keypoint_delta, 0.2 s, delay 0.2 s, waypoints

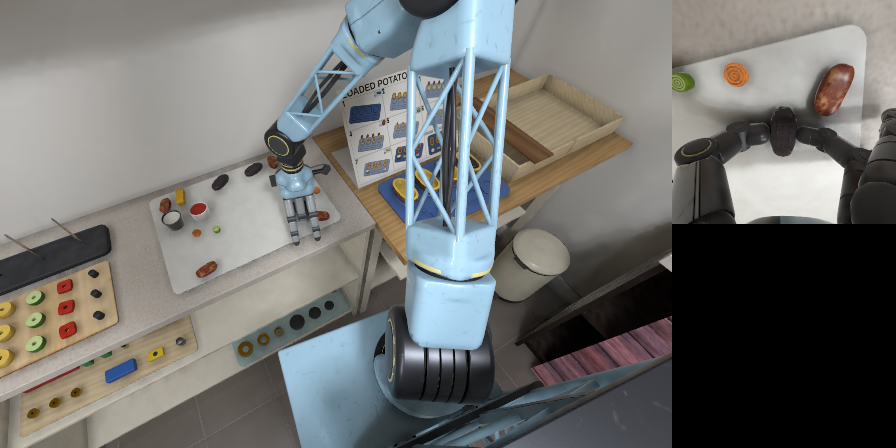R -113 750 587, 0 100 1, 25 0 -97, 30, tips 0 -28 157, 30 123 158, 0 24 159, -30 124 157. Camera 761, 0 82 57, 100 0 0

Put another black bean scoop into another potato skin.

R501488500503500483495500517t500503499i500488509m500494498r500487510
